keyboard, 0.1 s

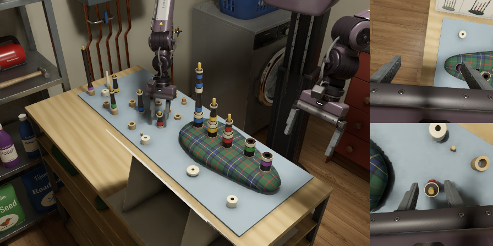R -102 835 1162, -8 95 -29, -96 0 27, 46. L 319 613 737, -25 94 -24, -69 1 73, 110. Base. Camera 903, 0 60 80, 100 0 0

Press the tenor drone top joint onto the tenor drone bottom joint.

R> x40
